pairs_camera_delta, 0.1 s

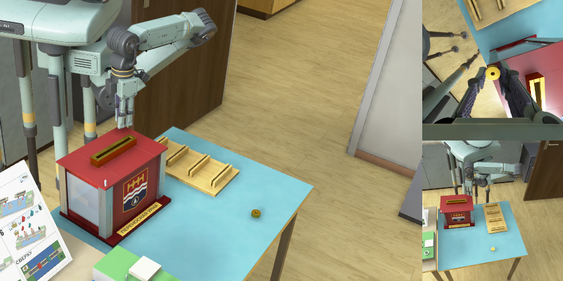R -267 -66 1541, -11 83 54, 59 49 -64, 26. Base. Camera 1795, 11 -83 -54

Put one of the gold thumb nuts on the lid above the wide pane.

position x=+0 y=+2 z=+2 grip=-26
